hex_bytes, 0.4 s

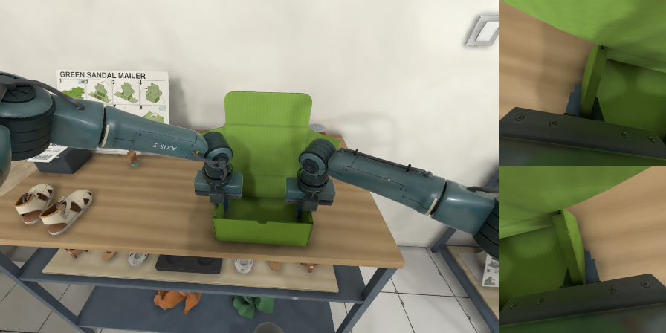R 145 478 413, 2 99 14, 100 -1 -8, 9. L -75 470 430, -1 99 15, 100 3 -8, 11. Base. Head 4 38. Camera 496, 0 61 79, 100 0 0

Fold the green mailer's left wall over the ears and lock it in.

800800800800800800FFF7D78108F77F7808803ED5800802803800800
